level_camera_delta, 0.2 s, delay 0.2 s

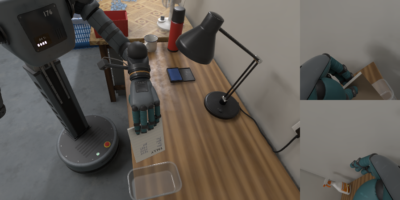R -301 318 120, 98 -8 16, 17 17 -97, 96, tips 15 -12 123, 21 106 124, 4 106 125, -13 107 122, -28 104 102. L -14 425 254, 6 90 -43, -15 44 89, 0, tips 17 -42 122, 21 -58 126, 5 -56 125, -13 -52 121, -28 -53 109. Camera 652, 3 76 64, 100 -4 0

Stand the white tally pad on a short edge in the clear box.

R500500500500500500500 L520498433518512508500t500468482i498531483m500511494r501504498l500500500
